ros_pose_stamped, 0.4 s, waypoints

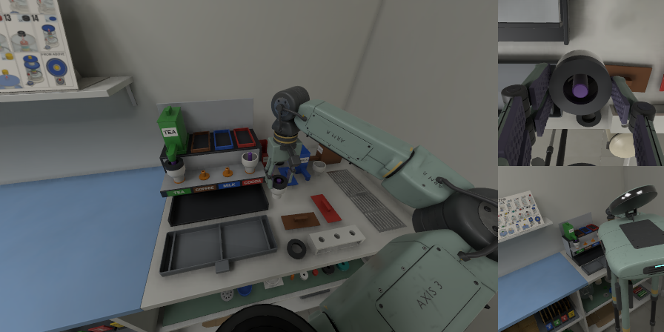R 657 17 175, 1 0 -100, 43 -90 1, 57. Base. Head 13 38. Camera 240 20 547, 77 18 -62, 23 -97 0
pose: {position: {x: 0.6567, y: 0.0166, z: 0.1755}, orientation: {x: 0.976, y: 0.218, z: 0.004, w: 0.003}}
gripper: {position: 0.0567}
base: {forward: 0.0000, left: 0.0000, turn_left: 0.000}
head: {pan: 0.234, tilt: 0.663}

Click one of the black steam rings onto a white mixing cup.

pose: {position: {x: 0.6261, y: 0.1019, z: 0.2455}, orientation: {x: 0.976, y: 0.218, z: 0.000, w: 0.000}}
gripper: {position: 0.0478}
base: {forward: -0.0002, left: -0.0001, turn_left: 0.000}
head: {pan: 0.250, tilt: 0.660}
